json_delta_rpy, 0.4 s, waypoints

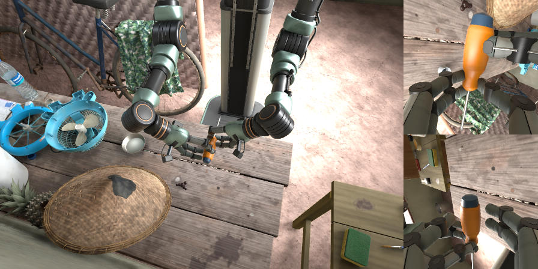R 540 -1 847, -10 71 -70, 0 -71 -71, 43, tips 0 -31 145, 12 29 147, -12 29 147. L 482 15 840, -2 -71 -71, 13 -70 70, 10, tips 0 15 144, 12 -14 146, -12 -10 145. Camera 856 131 1497, -49 -21 -85, -28 96 -7

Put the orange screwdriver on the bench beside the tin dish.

{"right": {"position": {"x": -1.6, "y": 8.4, "z": -8.8}, "rotation": {"roll": -0.1, "pitch": 0.0, "yaw": -0.2}, "grip": 0.35, "thumb": {"thumb_x": 0.0, "thumb_y": -0.4, "thumb_z": 0.0}, "index": {"index_x": 0.0, "index_y": 0.7, "index_z": 0.0}, "middle": {"middle_x": 0.0, "middle_y": 1.0, "middle_z": 0.0}}, "left": {"position": {"x": 0.1, "y": -0.1, "z": 0.1}, "grip": 0.00, "thumb": {"thumb_x": 0.0, "thumb_y": -28.8, "thumb_z": -16.0}, "index": {"index_x": 0.0, "index_y": 26.9, "index_z": -13.9}, "middle": {"middle_x": 0.0, "middle_y": 17.7, "middle_z": -7.7}}}
